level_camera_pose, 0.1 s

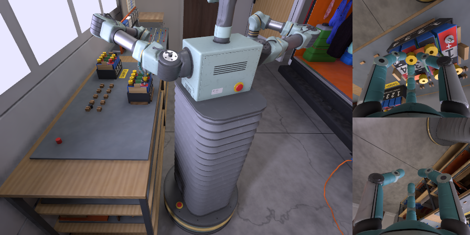R 472 498 1206, 0 100 0, -100 0 -2, 34, tips 0 -25 146, 22 12 147, -22 12 147. L -191 565 1130, 0 100 0, 6 0 -100, 26, tips 0 21 146, 18 -10 147, -18 -11 147. Base. Camera 729, 1 64 77, 100 -1 0
R618624552500600500400500498034t500500500i500500500m500500500 L452641532500600500506500400026t500500500i500500500m500500500 B500500500

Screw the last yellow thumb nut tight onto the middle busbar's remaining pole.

R618624552500600500400500498035i500501500m499500500 L452640532499600500524500403025t500499501
